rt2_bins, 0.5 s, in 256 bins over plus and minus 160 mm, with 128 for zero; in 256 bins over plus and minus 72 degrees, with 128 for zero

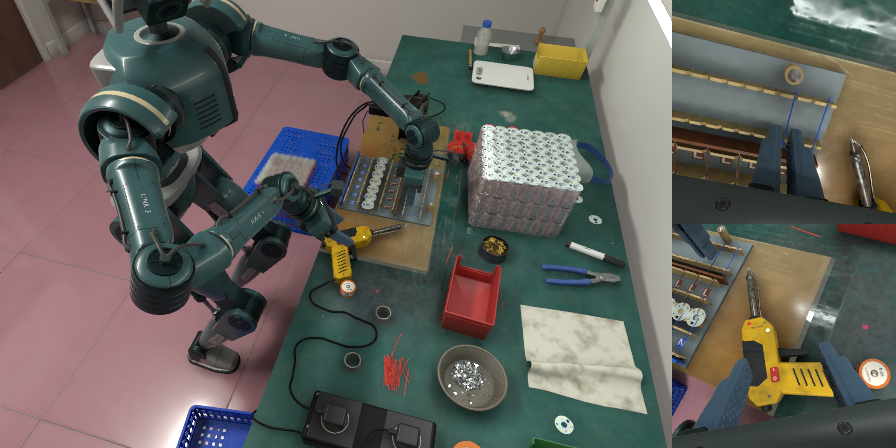R 438 -138 101, 55 31 -78, 48 -88 -1, 62. L 584 59 44, 0 0 -100, -7 -100 0, 7. Base. Camera 550 -822 868, -12 67 -73, 98 19 1

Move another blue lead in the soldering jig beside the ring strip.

0 128 128 128 128 128 128 110 129 127 128 128 128 128 235 128 128 128
